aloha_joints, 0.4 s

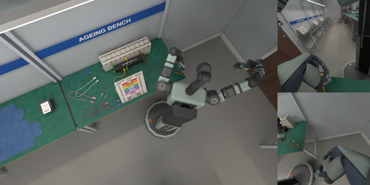R joints 140 49 -14 64 -36 -80 7, 447 -432 1146, -53 60 -60, 82 18 -54, 10, tips 14 23 91, 14 55 91, 6 37 62, -8 34 56. L joints 111 -7 2 82 -55 -46 -52, 392 28 971, -44 10 -89, 23 97 0, 0, tips 15 -30 91, 17 -40 91, 6 -38 53, -8 -36 47. Torso joints 828. Base. Camera -414 322 2523, 30 4 -95, 22 -97 2
[1.942, -0.118, 0.029, 1.429, -0.958, -0.799, -0.914, 0.00, 0.015, -0.030, 0.091, 0.017, -0.040, 0.091, 0.006, -0.038, 0.053, -0.008, -0.036, 0.047, 2.450, 0.849, -0.248, 1.115, -0.620, -1.395, 0.122, 0.13, 0.014, 0.023, 0.091, 0.014, 0.055, 0.091, 0.006, 0.037, 0.062, -0.008, 0.034, 0.056, 0.828, 0.000, 0.000, 0.000]

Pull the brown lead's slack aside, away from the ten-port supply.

[1.878, -0.159, -0.090, 1.538, -0.950, -0.694, -1.112, 0.01, 0.015, -0.036, 0.088, 0.017, -0.035, 0.087, 0.006, -0.037, 0.053, -0.008, -0.035, 0.048, 2.448, 0.849, -0.247, 1.113, -0.619, -1.395, 0.121, 0.12, 0.014, 0.022, 0.091, 0.014, 0.055, 0.091, 0.006, 0.036, 0.062, -0.008, 0.034, 0.056, 0.828, 0.000, 0.000, 0.000]
